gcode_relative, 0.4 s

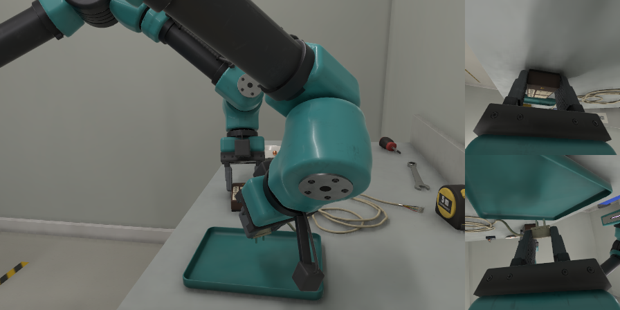R 673 -158 77, -18 69 -70, -97 -25 0, 29. L 704 105 23, -10 -43 -90, 98 -22 -1, 50. Camera 557 -607 319, 17 94 -30, 98 -19 -4

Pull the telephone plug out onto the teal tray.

T1 G91 G1 X-0.1 Y0.2 Z-17.5 A0.0 B0.0 C0.0 S0.0
T2 G91 G1 X0.4 Y1.1 Z3.6 A0.0 B0.0 C0.0 S71.7
